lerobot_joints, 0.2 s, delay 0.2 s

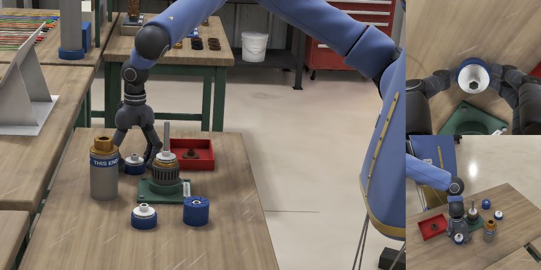R joints 120 13 -125 93 -61 28 -50, 815 -7 26, 0 0 -100, -79 -61 0, 56, tips 0 -41 177, 15 37 178, -15 39 178. Torso joints 451. Camera 491 1727 750, 7 -94 -34, -99 -9 5
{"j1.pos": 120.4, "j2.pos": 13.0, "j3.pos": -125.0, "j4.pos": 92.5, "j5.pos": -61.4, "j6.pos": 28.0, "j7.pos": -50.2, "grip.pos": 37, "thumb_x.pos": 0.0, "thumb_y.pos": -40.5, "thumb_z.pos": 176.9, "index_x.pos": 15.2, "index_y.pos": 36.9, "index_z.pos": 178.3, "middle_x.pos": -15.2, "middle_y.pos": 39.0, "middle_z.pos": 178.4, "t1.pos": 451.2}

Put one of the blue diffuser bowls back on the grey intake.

{"j1.pos": 124.4, "j2.pos": 12.7, "j3.pos": -124.2, "j4.pos": 92.0, "j5.pos": -63.4, "j6.pos": 32.1, "j7.pos": -50.9, "grip.pos": 25, "thumb_x.pos": 0.0, "thumb_y.pos": -26.5, "thumb_z.pos": 173.7, "index_x.pos": 15.2, "index_y.pos": 27.5, "index_z.pos": 176.3, "middle_x.pos": -15.2, "middle_y.pos": 28.4, "middle_z.pos": 176.3, "t1.pos": 452.0}
